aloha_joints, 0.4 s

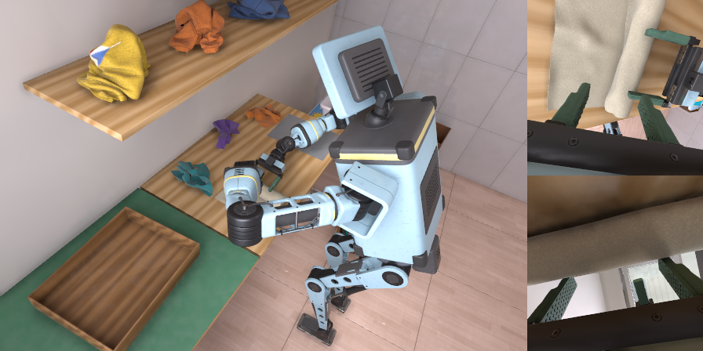R joints 83 29 -86 94 -71 24 -56, 472 67 60, 5 91 -42, -100 6 0, 109. L joints 121 56 -110 119 97 -46 54, 443 158 119, 5 -50 -87, -5 -87 49, 65. Torso joints 397. Base. Camera -8 1037 1149, 31 -65 -69, -85 -52 10
[2.104, 0.974, -1.926, 2.074, 1.686, -0.802, 0.948, 0.59, 1.450, 0.503, -1.499, 1.637, -1.241, 0.415, -0.979, 0.99, 0.397, 0.000, 0.000, 0.000]

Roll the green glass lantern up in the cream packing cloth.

[2.104, 0.974, -1.926, 2.074, 1.686, -0.802, 0.948, 0.59, 1.455, 0.456, -1.515, 1.602, -1.263, 0.401, -0.960, 0.99, 0.397, 0.000, 0.000, 0.000]
